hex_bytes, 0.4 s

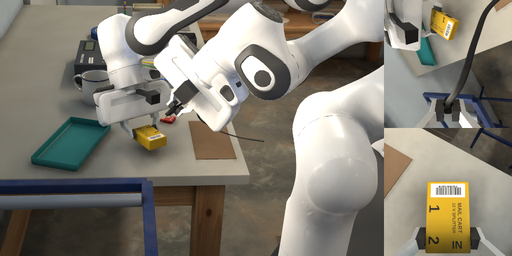R -93 642 1187, 32 84 -44, -80 0 -59, 50. L -11 502 1038, -57 80 17, 69 59 -42, 9. Camera 684, 2 47 88, 100 -4 0

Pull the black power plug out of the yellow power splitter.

7908048C28217977E31A156473090458578364DFF2
